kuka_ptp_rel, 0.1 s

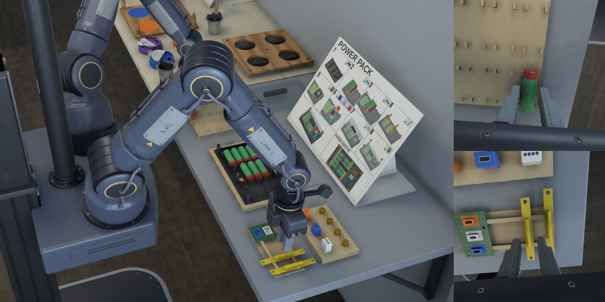R joints 5 30 -22 109 -13 35 -12, 406 -358 67, 0 0 -100, -2 -100 0, 22. L joints 25 35 13 116 -50 36 -63, 398 285 33, 0 0 -100, -100 1 0, 25. Torso joints 526. Base. Camera -120 -1261 1169, 30 72 -63, 93 -37 2

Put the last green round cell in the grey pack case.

L: PTP_REL {A1 -0.17, A2 0.23, A3 -0.20, A4 0.02, A5 -0.22, A6 -0.23, A7 0.28}
L: GRIP(0.2)
